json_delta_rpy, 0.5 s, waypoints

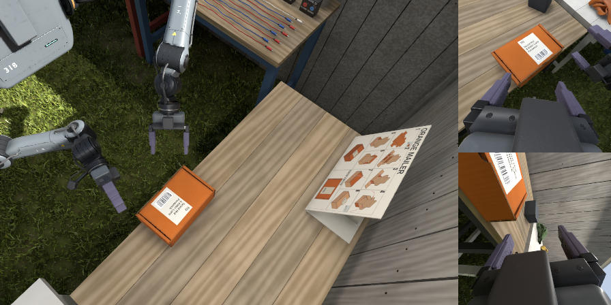R 535 -148 127, 94 -28 -16, 17 1 98, 94. L 539 77 173, 46 -54 -70, -77 -64 0, 94. Base. Camera 884 -201 1025, -20 41 -89, 79 61 10

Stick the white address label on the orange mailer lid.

{"done": true}
